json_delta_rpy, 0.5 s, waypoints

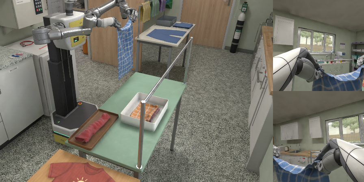R 595 -128 1350, 33 74 -58, 87 0 50, 0, tips 18 44 134, 24 55 136, 6 51 135, -12 52 131. L 597 108 1351, 32 -75 -58, -87 2 -50, 0, tips 17 -43 135, 26 -53 135, 9 -52 136, -11 -51 132. Base. Camera 1386 -1711 1847, -31 80 -51, 92 39 4

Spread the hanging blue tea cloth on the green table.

{"right": {"position": {"x": -16.5, "y": -9.1, "z": -49.2}, "rotation": {"roll": -2.0, "pitch": 15.4, "yaw": -1.8}, "thumb": {"thumb_x": 3.0, "thumb_y": 26.8, "thumb_z": -12.9}, "index": {"index_x": -3.5, "index_y": -17.9, "index_z": -8.2}, "middle": {"middle_x": -0.8, "middle_y": -7.6, "middle_z": -4.2}, "ring": {"ring_x": 0.0, "ring_y": 0.7, "ring_z": 0.0}}, "left": {"position": {"x": -17.6, "y": -0.4, "z": -49.8}, "rotation": {"roll": 2.4, "pitch": 15.3, "yaw": 2.4}, "thumb": {"thumb_x": 3.5, "thumb_y": -30.1, "thumb_z": -13.6}, "index": {"index_x": -5.4, "index_y": 16.9, "index_z": -7.8}, "middle": {"middle_x": -2.7, "middle_y": 9.4, "middle_z": -5.4}, "ring": {"ring_x": 0.0, "ring_y": -0.2, "ring_z": 0.0}}, "base": {"forward": 0.1, "left": 0.0, "turn_left": 0.0}}
